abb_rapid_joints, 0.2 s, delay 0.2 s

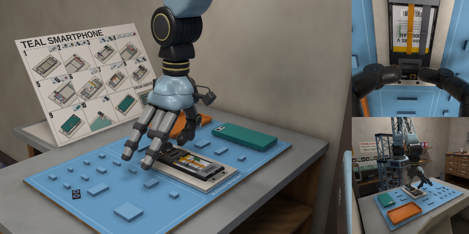R joints 47 32 12 118 -9 31 -98, 514 -334 911, 1 3 -100, 36 93 3, 22, tips 0 -24 157, 30 120 161, 0 21 159, -30 120 160. Torso joints 527. Camera 226 430 1308, 32 -87 -37, -94 -35 0
MoveAbsJ [46.8,32.5,11.6,118.4,-9.0,30.5,-98.0], vmax, fine, tool0;
g_MoveTo 22.3;
Set_thumb [0.0,-24.4,157.0];
Set_index [30.3,120.3,161.0];
Set_middle [0.0,21.2,159.4];
Set_ring [-30.3,120.5,160.2];
Set_torso [527.0];

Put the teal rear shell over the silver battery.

MoveAbsJ [47.6,31.8,11.9,118.4,-8.9,31.2,-98.7], vmax, fine, tool0;
g_MoveTo 34.8;
Set_thumb [0.0,-31.2,157.6];
Set_index [30.3,124.5,157.7];
Set_middle [0.0,29.3,160.0];
Set_ring [-30.3,123.9,157.7];
